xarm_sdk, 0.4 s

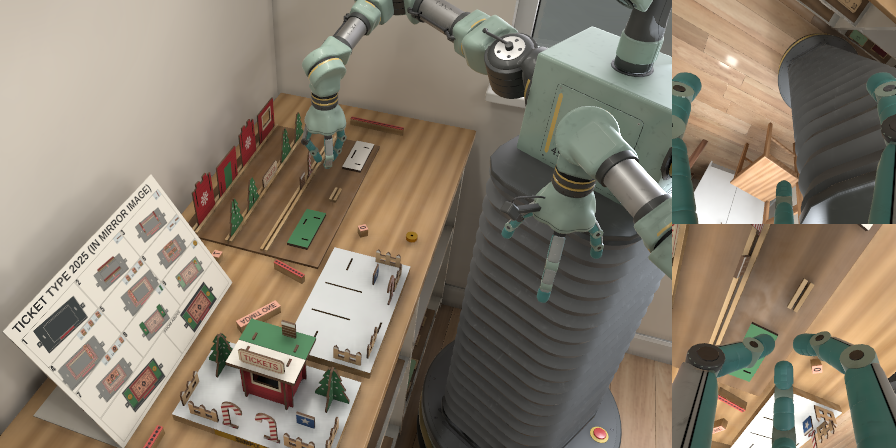R 260 -533 143, -1 1 -100, -49 87 1, 20, tips 0 -18 146, 16 9 146, -15 9 146. L 310 89 317, 0 0 -100, 0 -100 0, 142, tips 0 82 147, 71 -41 147, -71 -41 147. Base. Camera 1051 421 1053, -48 -56 -67, -76 65 0
right.set_servo_cartesian([259.9, -532.6, 142.9, 179.2, 0.1, -150.4])
right.set_gripper_position(117)
right.move_thumb(0.0, -18.0, 146.3)
right.move_index(15.5, 8.9, 146.3)
right.move_middle(-15.3, 8.6, 146.2)
left.set_servo_cartesian([309.7, 88.9, 317.0, -179.9, 0.1, 0.0])
left.set_gripper_position(850)
left.move_thumb(0.0, 82.0, 146.6)
left.move_index(71.1, -41.0, 146.5)
left.move_middle(-71.1, -41.0, 146.5)
base.move(0.0, 0.0, 0.0)

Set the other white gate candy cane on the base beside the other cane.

right.set_servo_cartesian([220.2, -634.7, 130.1, 179.8, -0.2, -149.8])
right.set_gripper_position(118)
right.move_thumb(0.0, -17.9, 146.3)
right.move_index(15.2, 9.4, 146.6)
right.move_middle(-14.8, 8.6, 146.3)
left.set_servo_cartesian([309.6, 88.8, 316.9, -179.9, 0.0, 0.0])
